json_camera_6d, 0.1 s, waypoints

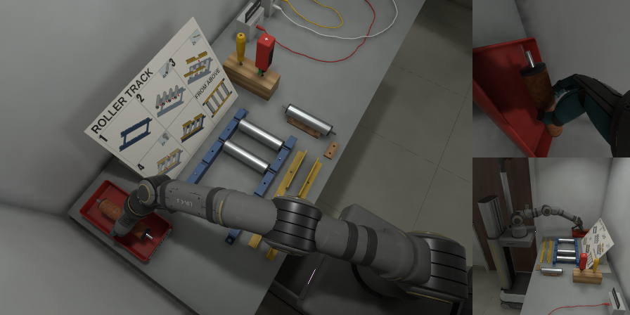R -310 172 738, -44 4 90, -53 79 -30, 32, tips 13 16 104, 19 60 105, 6 61 105. Base. Camera 813, 0 -35 -94
{"arm": {"position": [-0.310, 0.172, 0.738], "rotation": [0.723, 0.607, 0.330, -0.530, 0.793, -0.299], "gripper": 0.032, "thumb": [0.013, 0.016, 0.104], "index": [0.019, 0.060, 0.105], "middle": [0.006, 0.061, 0.105]}, "base": [0.000, 0.000, 0.000]}

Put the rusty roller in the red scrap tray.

{"arm": {"position": [-0.309, 0.183, 0.770], "rotation": [0.727, 0.608, 0.319, -0.531, 0.793, -0.299], "gripper": 0.017, "thumb": [0.015, 0.043, 0.096], "index": [0.018, 0.047, 0.101], "middle": [0.005, 0.047, 0.100]}, "base": [0.000, 0.000, 0.000]}
